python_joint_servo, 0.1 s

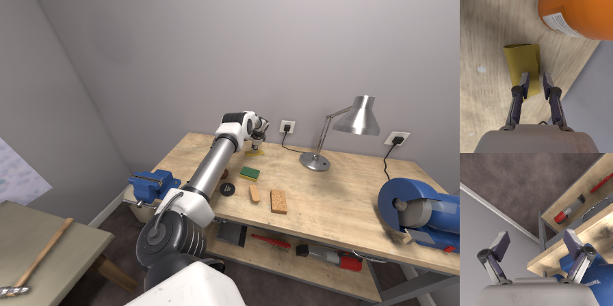R joints 125 0 68 0 -58 0, 680 -247 999, 0 0 -100, 0 100 0, 96. L joints 110 38 44 -30 -47 -46, 645 698 915, 14 31 -94, 41 85 34, 26. Torso joints 657. Camera 102 78 1484, 40 69 -60, 86 -51 0
right.servo_j([2.188, 0.002, 1.179, -0.001, -1.006, -0.001])
right.gripper.move(0.096)
left.servo_j([1.921, 0.659, 0.772, -0.515, -0.817, -0.802])
left.gripper.move(0.026)
torso.move(0.657)

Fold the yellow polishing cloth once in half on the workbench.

right.servo_j([2.189, 0.002, 1.181, -0.001, -1.005, -0.002])
left.servo_j([1.993, 0.664, 0.830, -0.579, -0.825, -0.764])
left.gripper.move(0.032)
